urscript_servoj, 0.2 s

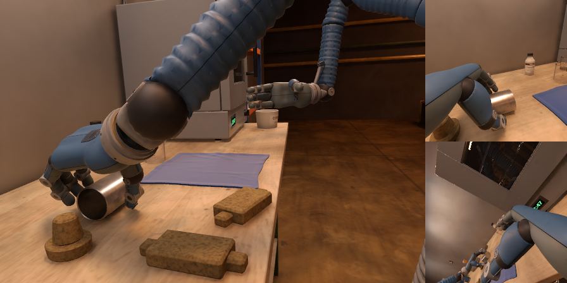R joints 122 35 -5 117 -74 77 92, 636 -242 207, 20 98 5, 98 -19 -8, 154, tips 26 -17 196, 37 167 199, 7 168 200, -22 168 194. L joints 105 16 -12 59 -78 43 87, 946 406 47, 26 -46 -85, -96 0 -29, 87, tips 27 -18 198, 37 -131 199, 7 -132 199, -22 -132 194. Torso joints 324. Camera 559 952 272, 26 -94 -20, -97 -25 -5
servoj([2.1359, 0.6029, -0.0840, 2.0364, -1.2894, 1.3430, 1.6018]) # right
rq_move(0) # right
set_thumb([0.026, -0.017, 0.196]) # right
set_index([0.037, 0.167, 0.199]) # right
set_middle([0.007, 0.168, 0.200]) # right
set_ring([-0.022, 0.168, 0.194]) # right
servoj([1.8377, 0.2849, -0.2121, 1.0321, -1.3607, 0.7458, 1.5129]) # left
rq_move(110) # left
set_thumb([0.027, -0.018, 0.198]) # left
set_index([0.037, -0.131, 0.199]) # left
set_middle([0.007, -0.132, 0.199]) # left
set_ring([-0.022, -0.132, 0.194]) # left
set_torso([0.324])

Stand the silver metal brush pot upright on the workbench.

rq_move(126) # left
set_thumb([0.027, -0.023, 0.198]) # left
set_index([0.037, -0.126, 0.199]) # left
set_middle([0.007, -0.127, 0.199]) # left
set_ring([-0.022, -0.127, 0.194]) # left
